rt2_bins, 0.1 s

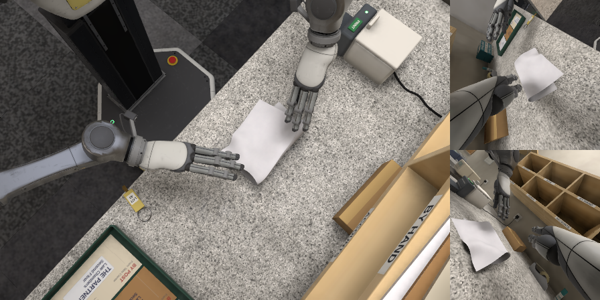R 482 -156 110, 57 15 -81, 64 53 55, 39, tips 30 104 101, 29 152 108, 5 166 110, -19 156 105. L 553 174 115, 32 25 -91, -20 96 19, 39, tips 30 -105 101, 29 -155 105, 4 -166 110, -19 -156 105. Camera 623 -233 953, -15 17 -97, 75 66 -1

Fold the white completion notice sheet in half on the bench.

0 131 127 128 118 131 138 161 128 128 128 128 128 128 128 128 128 128 128 128 129 127 128 129 129 126 158 128 128 128 128 128 128 128 128 128 128 128 128
